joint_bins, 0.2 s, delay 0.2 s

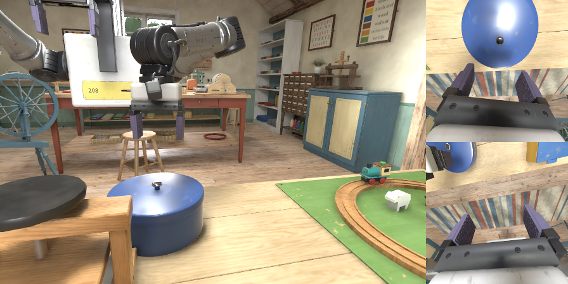R joints 120 16 -94 86 119 -96 71, 491 -11 420, 0 0 -100, 0 -100 0, 94. L joints 106 29 -114 80 107 -78 33, 613 177 206, 0 0 -100, -24 -97 0, 80. Torso joints 118. Camera 1128 174 320, -94 22 -26, 23 97 2

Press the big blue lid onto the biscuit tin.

done
